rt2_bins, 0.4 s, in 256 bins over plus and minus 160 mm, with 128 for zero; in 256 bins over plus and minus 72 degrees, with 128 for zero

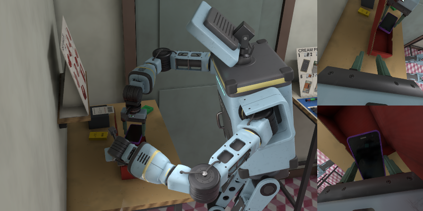R 483 -99 118, -1 -1 -100, 97 -23 -1, 75. L 537 166 184, 6 -71 -70, -99 -13 4, 36. Base. Camera 452 1344 1089, -5 -87 -50, -100 5 0

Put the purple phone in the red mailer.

0 128 180 119 128 128 158 93 128 128 128 128 128 128 171 128 128 128
